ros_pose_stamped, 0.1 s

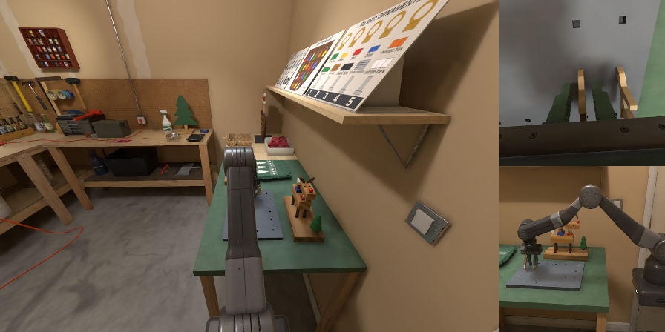R 746 -44 59, 0 -12 -99, 100 1 0, 26. Base. Camera -75 -1 693, 88 -2 -47, -2 -100 0
pose: {position: {x: 0.7459, y: -0.0441, z: 0.0592}, orientation: {x: 0.702, y: 0.710, z: -0.043, w: 0.042}}
gripper: {position: 0.0258}
base: {forward: 0.0000, left: 0.0000, turn_left: 0.000}

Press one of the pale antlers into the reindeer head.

pose: {position: {x: 0.7453, y: -0.0440, z: 0.0434}, orientation: {x: 0.702, y: 0.709, z: -0.041, w: 0.045}}
